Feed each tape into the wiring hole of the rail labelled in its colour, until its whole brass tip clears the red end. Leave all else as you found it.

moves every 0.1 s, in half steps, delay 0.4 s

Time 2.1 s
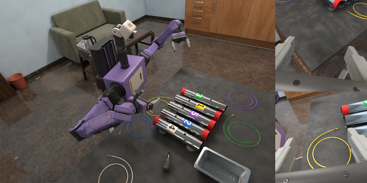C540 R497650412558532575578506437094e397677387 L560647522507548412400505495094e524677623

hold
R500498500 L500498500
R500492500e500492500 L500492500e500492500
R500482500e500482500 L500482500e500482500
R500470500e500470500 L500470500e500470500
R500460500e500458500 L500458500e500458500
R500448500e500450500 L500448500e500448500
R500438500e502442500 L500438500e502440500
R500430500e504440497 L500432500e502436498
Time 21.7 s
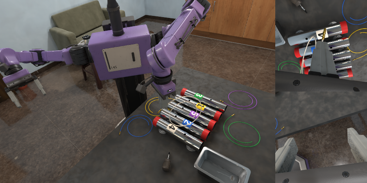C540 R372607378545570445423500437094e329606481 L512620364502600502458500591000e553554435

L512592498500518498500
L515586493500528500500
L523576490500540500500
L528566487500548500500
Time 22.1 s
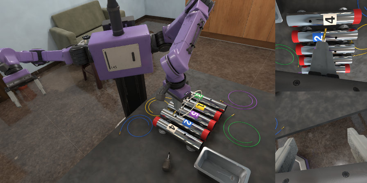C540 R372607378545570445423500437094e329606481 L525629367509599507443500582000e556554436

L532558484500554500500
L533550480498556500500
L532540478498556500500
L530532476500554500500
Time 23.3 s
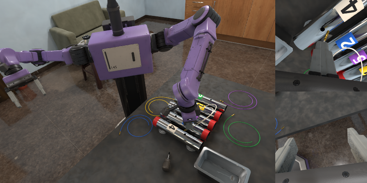C540 R372608378545571445423500437094e329606481 L536655360512599500506500600000e563566429

hold
hold
hold
hold
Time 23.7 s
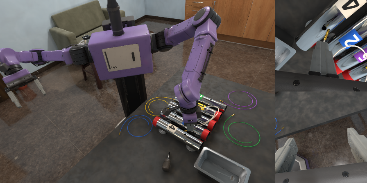C540 R372608378545571445423500437094e329606481 L537656359512599499512500599000e563567429

hold
hold
hold
hold
hold
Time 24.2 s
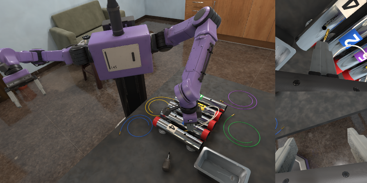C540 R372607378545571445423500437094e329606481 L537655359512599499512500599000e563567429

L499502496
L499504492
L498508488
L498508488
L498506490
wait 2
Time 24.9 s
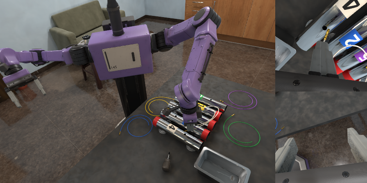C540 R372607378545571445423500437094e329606481 L537656359512599499512500599000e563567429

hold
hold
L502504502
L506508501
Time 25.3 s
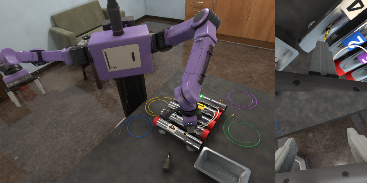C540 R372608378545571445423500437094e329606481 L536657357512599499512500599000e562568427

L508516501
L509520502
L505522503
L497522505
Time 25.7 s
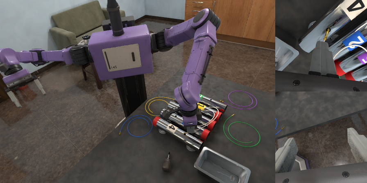C540 R372607378545571445423500437094e329606481 L536657357512599499512500599000e562568427

L487520506498502502500
L477518510499502504500
L470518514500502512500
L464520517504504520500
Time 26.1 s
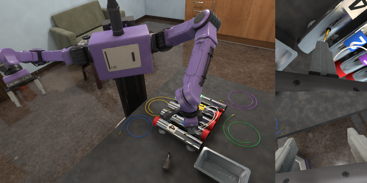C540 R372607378545571445423500437094e329606481 L538659357512599499512500599000e563569427

L464520515504506524500
L470516514502506524500
L479512510501504518500
hold
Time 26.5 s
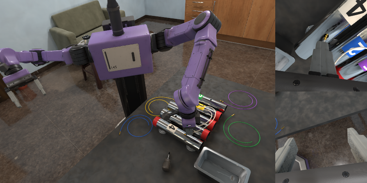C540 R372607378545571445423500437094e329606481 L535662359510599498513500599000e563570427

L494502503
hold
hold
hold
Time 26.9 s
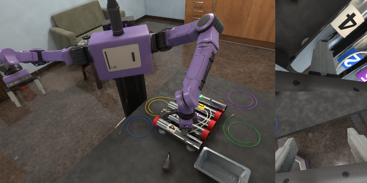C540 R372607378545571445423500437094e329606481 L530665361498600500515500599000e567574427

hold
hold
hold
hold
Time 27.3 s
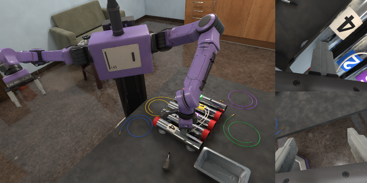C540 R372607378545571445423500437094e329606481 L529665361496600500516500599000e568574428

L500500500500500500526
hold
hold
hold
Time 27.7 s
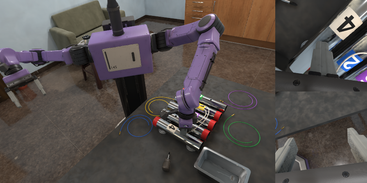C540 R372607378545571445423500437094e329606481 L529665361496600500516500599000e568574428

L500498500
L496490501
L492478501
L491452504500496502500e494474513
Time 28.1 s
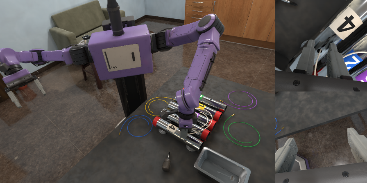C540 R372607378545571445423500437094e329606481 L529665361496600500516500599026e568574428

L493428505500488502500
L508404509499470508500
L523394514501450514500
L542396519498430521500
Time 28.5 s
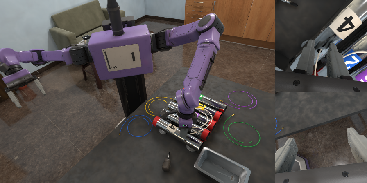C540 R372607378545571445423500437094e329606481 L529664361496600500516500599026e568574428

L553408521496416523500
L559426520494412523500
L556442518494414523540
L547460514493428520540
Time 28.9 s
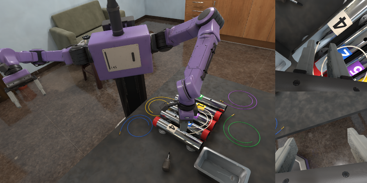C540 R372608378545570445423500437094e329606481 L529652362493600499504501600026e569568433

L535474512495446515540
L521488506498466509526
hold
hold
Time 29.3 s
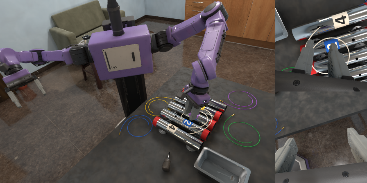C540 R372607378545570445423500437094e329606481 L538639365483598491460502592044e578568446

hold
hold
hold
hold
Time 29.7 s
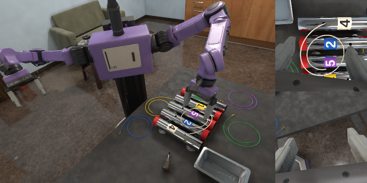C540 R372607378545570445423500437094e329606481 L542636367479596484439500579092e583570453

hold
L512510498502498498460
L526524497503496495460
L551548493508494490460
L572570491512490486473
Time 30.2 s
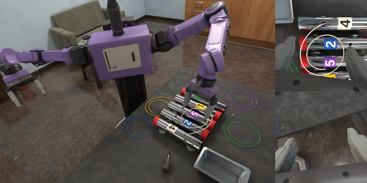C540 R372607378545571445423500437094e329606481 L542636367479597484438500579092e583570453

L577586490513490483500e490508467
L573592489512490486500e490512465
L551586491508492488500
L531578494
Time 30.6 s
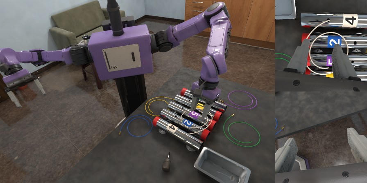C540 R372607378545570445423500437094e329606481 L545639366482597485437500578044e583571452

L514560497
L506544499500500498474
L502526500500500500500
hold
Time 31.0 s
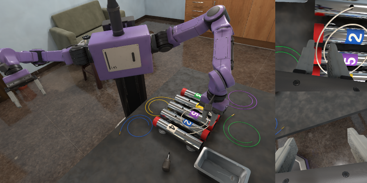C540 R372608378545571445423500437094e329606481 L557653364490599491433500574027e581572447

hold
L498500500
L492500501503500495500
L482500503506502491500
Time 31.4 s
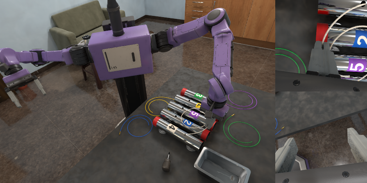C540 R372607378545571445423500437094e329606481 L558660364491599492432500574002e581575445

L466502504514506485500
L450504503518512478500
L439510499522522474500
L432514494521532472500
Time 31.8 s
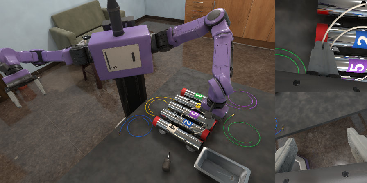C540 R372607378545571445423500437094e329606481 L558661364492599492432500574002e581575444

L433520490518542474500
L437522487514548477500
L449520489511544482500
L462516493508536486500
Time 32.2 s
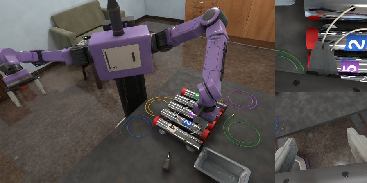C540 R372607378545571445423499437094e329606481 L551661364503600502438501578002e574571437

L477512494
L487508498501512496520
hold
hold
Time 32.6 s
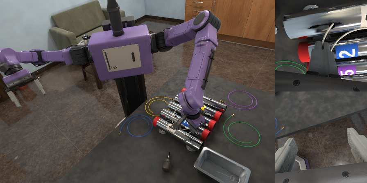C540 R372607378545571445423500437094e329606481 L541664363516598507458500591002e563570427

L502500500500500500500
hold
L499490496
L497482492
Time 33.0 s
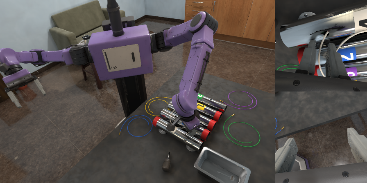C540 R372608378545571445423500437094e329606481 L539666362520598507465500594022e559570424

L494462489498498502500
L490444492499494504500
L492428499494484513500
L496422511488474523500
L502428524480460534500e572480580
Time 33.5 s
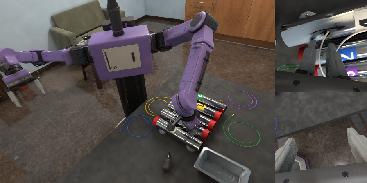C540 R372607378545571445423500437094e329606481 L539665362520598507465500594022e559569424

L508440533473448542500e592494599
L511456537470442544500e602512611
L510468535469442542540
L507478529474452535500
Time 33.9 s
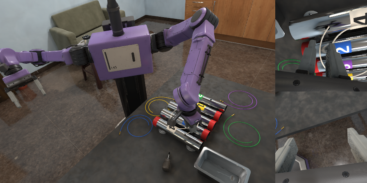C540 R372608378545570445423500437094e329606481 L538655361514599506459501591022e561566428

L504486520480466526500
L500492512486480515500
L499496506493490507500
hold
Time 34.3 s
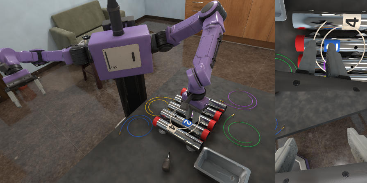C540 R372607378545570445423500437094e329606481 L539647366493599491435502576028e576566444

hold
hold
hold
hold
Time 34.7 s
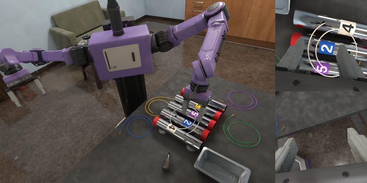C540 R372607378545570445423500437094e329606481 L540645369484597480424501565062e583571453

L507504503500492500464
L512506510500480500500
L524514522500460500500
L534518532498442500500
L544524541498428500500
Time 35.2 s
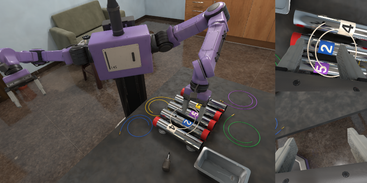C540 R372607378545571445423500437094e329606481 L540645369483597480423500564057e583571454

L546528542498422500500
L542534539498426500500
L534540532498438500500e509506527
L524550520498456500500
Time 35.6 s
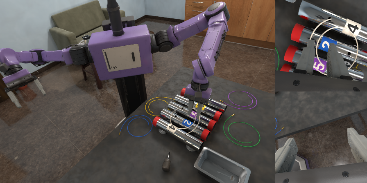C540 R372608378545571445423500437094e329606481 L544647372488596477412500547026e585572457

L514554508500474500500
L506550501
L504540497500496500474
hold
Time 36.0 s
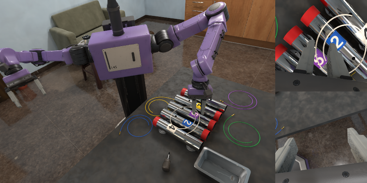C540 R372607378545570445423500437094e329606481 L550652378497596472401500511026e588574464

L500512500500500500500
L500504500
hold
L495500495504508499500
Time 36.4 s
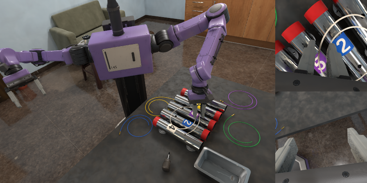C540 R372608378545571445423500437094e329606481 L551660378499596472400500503008e588575462

L490500488510518498500
L482502479518534497500
L474504468528550495500
L466506459533562492500
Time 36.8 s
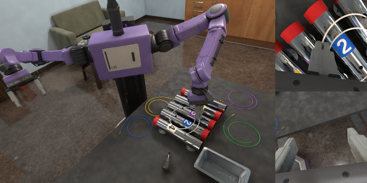C540 R372607378545571445423500437094e329606481 L551661378499596472400500503002e588575462

L461508454537570489500
L457510455536574485500
L457512457534576484500
L459514463531576480500
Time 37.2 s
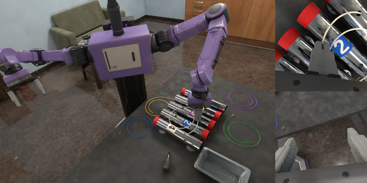C540 R372607378545571445423499437094e329606481 L549661376498598480401501517002e585573455

L464514468527570481500
L471514475521558482500
L480510481514542487500
L488506490508526490500
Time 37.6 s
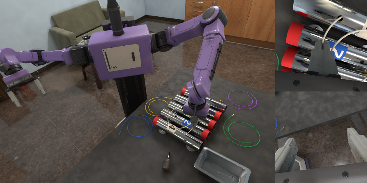C540 R372607378545571445423499437094e329606481 L543662368503600502417501556002e574570438

L495504495503514495516
hold
hold
hold
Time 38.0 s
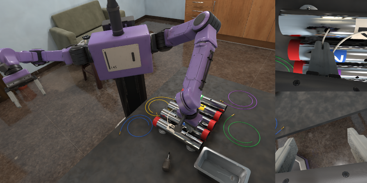C540 R372608378545571445423500437094e329606481 L538664365514598511438500579002e563570426

L500498500
L500492498
L497482494
L494462491498498502500
L492442491496494503500
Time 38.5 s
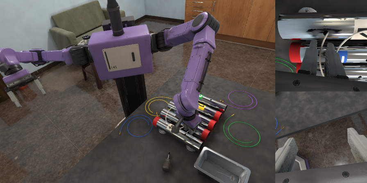C540 R372607378545571445423500437094e329606481 L538665364516598511442500581018e561570425

L494428499490484510500
L494422509483472517500
L498430521474456525500
L501440528465446531500e584490602
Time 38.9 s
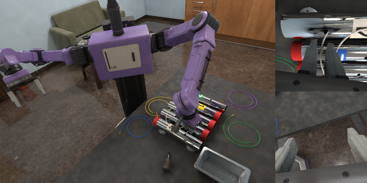C540 R372608378545571445423500437094e329606481 L537662363515598511441500581018e561570425

L504454534461440534500e588502612
L504466532459442532540e584514613
L501476526466452527540
L499484518475464519539
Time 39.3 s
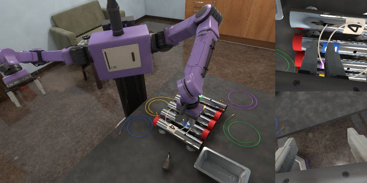C540 R372608378545570445423500437094e329606481 L537650364505600503429502571018e566566432

L498492511484478511500
hold
hold
hold
